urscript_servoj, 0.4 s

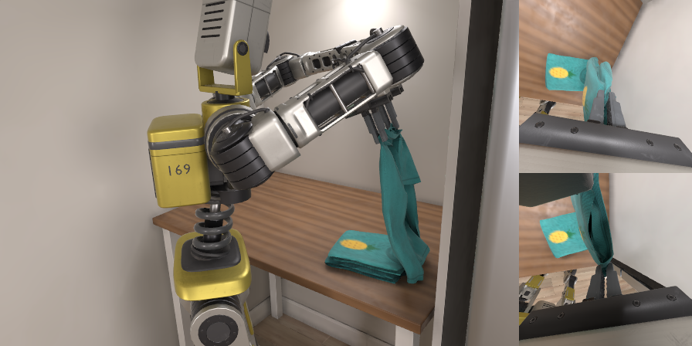R joints 119 1 -95 90 -80 98 -146, 408 37 1175, 31 -21 -93, 73 -57 38, 6. L joints 111 45 -92 103 97 -79 -68, 489 142 1176, 33 -20 -92, 73 -56 38, 7. Torso joints 482. Base. Camera -19 -893 1424, 13 94 -31, 99 -15 -6
servoj([2.0711, 0.0089, -1.6510, 1.5705, -1.3981, 1.7091, -2.5459]) # right
rq_move(241) # right
servoj([1.9372, 0.7838, -1.6003, 1.7992, 1.6955, -1.3857, -1.1804]) # left
rq_move(239) # left
set_torso([0.482])
set_base([0.000, 0.000, 0.0000])

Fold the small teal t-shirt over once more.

servoj([2.0663, -0.0036, -1.6492, 1.5723, -1.3916, 1.7111, -2.5318]) # right
rq_move(244) # right
servoj([1.9351, 0.8012, -1.6003, 1.8178, 1.6996, -1.3933, -1.1800]) # left
rq_move(238) # left
set_base([0.000, 0.000, 0.0002])
